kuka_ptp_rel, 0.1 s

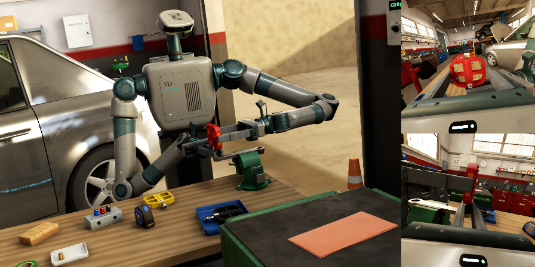R joints 12 13 -63 135 -49 -65 -132, 505 47 960, 95 30 1, 30 -95 1, 17. L joints 44 56 -60 124 143 -23 103, 499 51 1024, 14 -99 0, -99 -14 0, 99. Torso joints 675. Base. Camera 2030 -234 1398, -96 15 -22, 18 97 -13

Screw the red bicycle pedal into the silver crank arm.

R: PTP_REL {A1 -0.49, A2 -1.41, A3 0.05, A4 -0.94, A5 -2.09, A6 -1.00, A7 0.28}
R: GRIP(39.4)
L: PTP_REL {A1 0.07, A2 -0.02, A3 -0.07, A4 0.01, A5 -0.05, A6 0.05, A7 0.06}
L: GRIP(89.5)
